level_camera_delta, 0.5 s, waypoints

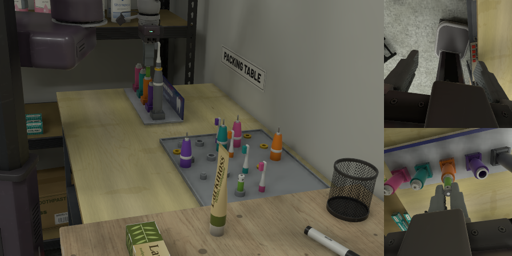R -124 395 1470, 0 100 1, 30 1 -95, 12. L -539 223 1413, 0 100 0, 100 0 -5, 94. Base. Camera 549, 2 39 92, 100 -5 0

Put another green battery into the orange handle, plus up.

R500512500500500500488 L500500500500500500500 B500500500
